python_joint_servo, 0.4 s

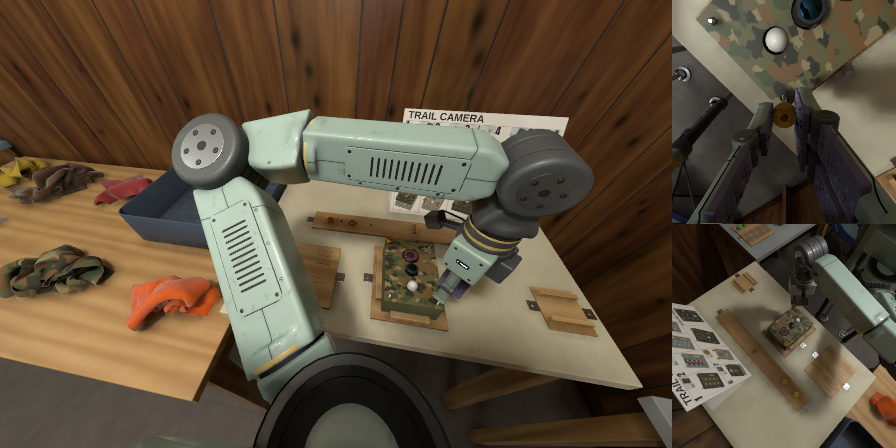R joints -43 112 62 135 55 92 -146, 463 -159 115, 0 0 -100, 75 -67 0, 18. Torso joints 618. Base. Camera 236 12 489, 69 10 -71, 15 -99 0
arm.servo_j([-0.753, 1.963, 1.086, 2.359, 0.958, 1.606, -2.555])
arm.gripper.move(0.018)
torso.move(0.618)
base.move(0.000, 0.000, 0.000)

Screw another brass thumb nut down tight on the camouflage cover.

arm.servo_j([-0.751, 1.946, 1.156, 2.406, 1.019, 1.553, -2.569])
arm.gripper.move(0.012)
